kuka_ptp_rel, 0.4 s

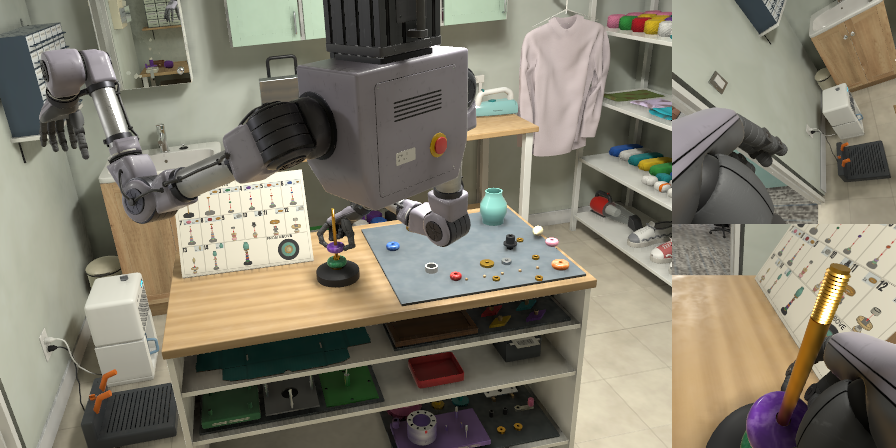R joints 0 5 102 34 -73 -10, 449 -190 96, -16 35 -92, 95 31 -4, 32, tips 15 14 111, 24 77 111, 5 45 63, -12 42 56, -28 40 51. L joints 57 26 95 27 -114 3, 592 425 535, 0 0 -100, -100 0 0, 96, tips 15 12 123, 26 -105 124, 5 -106 125, -16 -106 122, -40 -102 103. Torso joints 801. Base. Camera -851 791 901, 73 -55 -41, -63 -77 -8

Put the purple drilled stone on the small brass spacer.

R: PTP_REL {A1 0.09, A2 -0.30, A3 -3.55, A4 0.39, A5 2.84, A6 -2.07}
R: GRIP(34.6)
R: SET_thumb({thumb_x 0.0, thumb_y -9.8, thumb_z 3.0})
R: SET_index({index_x 1.0, index_y 8.3, index_z 3.8})
R: SET_ring({ring_x -0.1, ring_y 1.0, ring_z -0.2})
